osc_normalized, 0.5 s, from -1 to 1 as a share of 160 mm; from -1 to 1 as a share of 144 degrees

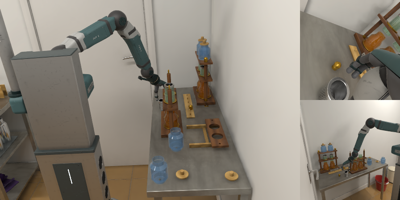R 480 -425 86, 0 0 -100, 68 -73 0, 66, tips 15 6 125, 24 87 125, 6 87 125. Base. Camera -1138 -473 847, 90 7 -43, 4 -100 -9

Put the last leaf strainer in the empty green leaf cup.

[-0.004, -0.006, -0.153, 0.000, 0.000, 0.000, -0.39, 0.000, 0.000, 0.000, 0.000, 0.000, 0.000, 0.000, 0.000, 0.000, 0.000, 0.000, 0.000]
